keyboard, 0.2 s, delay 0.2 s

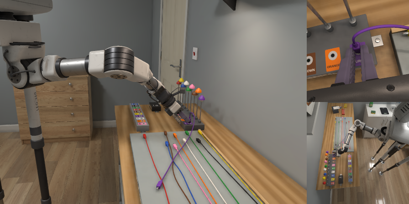R 173 391 1070, 70 71 13, 18 -1 -98, 11. Base. Camera 442, 1 28 96, 100 -3 0

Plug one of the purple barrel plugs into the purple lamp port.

> z13
